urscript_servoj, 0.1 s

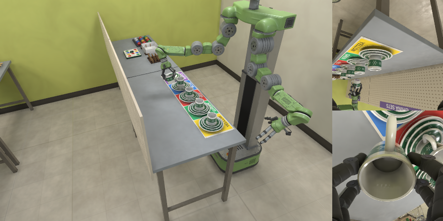R joints 23 24 55 16 139 145 -47, 550 -321 985, -15 36 -92, -84 45 31, 52, tips 19 -34 146, 18 34 147, -18 33 146, -18 -35 147. L joints 81 1 73 17 139 164 -109, 259 541 973, 41 -53 -74, 79 61 0, 126, tips 19 101 127, 18 -102 129, -18 -102 128, -18 102 129. Torso joints 784. Base. Camera 1071 1282 1919, -22 -76 -61, -94 33 -7
servoj([0.4012, 0.4256, 0.9665, 0.2805, 2.4250, 2.5378, -0.8144]) # right
rq_move(149) # right
set_thumb([0.019, -0.034, 0.146]) # right
set_index([0.018, 0.034, 0.147]) # right
set_middle([-0.018, 0.033, 0.146]) # right
set_ring([-0.018, -0.035, 0.147]) # right
servoj([1.4203, 0.0179, 1.2776, 0.2939, 2.4261, 2.8698, -1.9069]) # left
rq_move(0) # left
set_thumb([0.019, 0.101, 0.127]) # left
set_index([0.018, -0.102, 0.129]) # left
set_middle([-0.018, -0.102, 0.128]) # left
set_ring([-0.018, 0.102, 0.129]) # left
set_torso([0.784])
set_base([0.000, 0.000, 0.0000])

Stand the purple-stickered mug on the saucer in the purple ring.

servoj([0.4688, 0.3571, 1.0699, 0.2582, 2.3811, 2.5099, -0.9881]) # right
rq_move(180) # right
set_thumb([0.019, -0.019, 0.143]) # right
set_index([0.018, 0.012, 0.140]) # right
set_middle([-0.018, 0.012, 0.141]) # right
set_ring([-0.018, -0.012, 0.140]) # right
set_index([0.018, -0.102, 0.128]) # left
set_ring([-0.018, 0.103, 0.128]) # left
set_base([0.000, 0.000, 0.0002])
